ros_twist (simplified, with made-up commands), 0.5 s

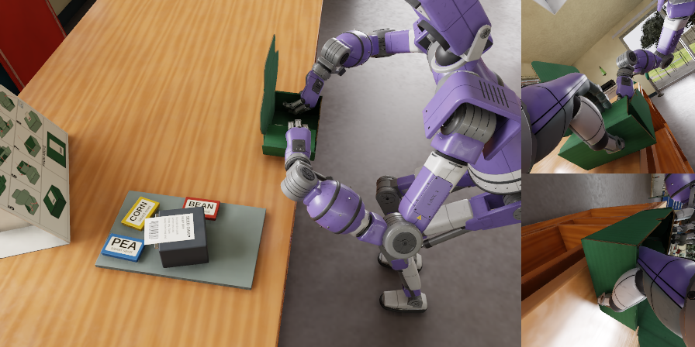R 524 -115 771, 73 -9 -68, -11 96 -25, 2, tips 18 35 125, 20 55 125, 4 51 124, -12 47 120. L 478 110 830, 8 -70 -71, -9 70 -71, 56, tips 17 -8 124, 21 -78 125, 4 -80 125, -12 -77 121. Base. Camera 467 1089 1737, 8 -68 -73, -99 -14 2

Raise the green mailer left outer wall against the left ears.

right_twist: {linear: {x: 0.000, y: 0.000, z: 0.000}, angular: {x: 0.00, y: 0.00, z: 0.00}}
right_gripper: {position: 0.000}
right_thumb: {thumb_x: 0.000, thumb_y: 0.000, thumb_z: 0.000}
right_index: {index_x: 0.000, index_y: 0.000, index_z: 0.000}
right_middle: {middle_x: -0.001, middle_y: 0.002, middle_z: 0.000}
right_ring: {ring_x: 0.000, ring_y: 0.000, ring_z: 0.000}
left_twist: {linear: {x: 0.031, y: -0.048, z: 0.000}, angular: {x: 0.32, y: 0.02, z: -0.21}}
left_gripper: {position: 0.057}
left_thumb: {thumb_x: -0.004, thumb_y: 0.012, thumb_z: -0.001}
left_index: {index_x: 0.000, index_y: -0.017, index_z: 0.000}
left_middle: {middle_x: 0.000, middle_y: -0.012, middle_z: 0.000}
left_ring: {ring_x: 0.001, ring_y: -0.019, ring_z: 0.000}
cmd_vel: {linear: {x: 0.000, y: 0.000}, angular: {z: 0.000}}
